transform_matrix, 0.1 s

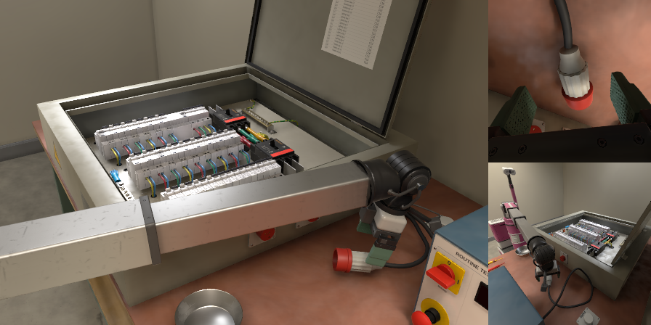R 1114 -273 40, -19 13 -97, -55 -83 0, 94. Camera 474 -790 694, 45 73 -51, 85 -52 0
matrix: 0.812 -0.550 -0.192 1.114 -0.535 -0.835 0.132 -0.273 -0.233 -0.004 -0.972 0.040; gripper: 0.094

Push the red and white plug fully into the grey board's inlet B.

matrix: 0.812 -0.550 -0.193 1.098 -0.535 -0.835 0.131 -0.270 -0.233 -0.004 -0.972 0.012
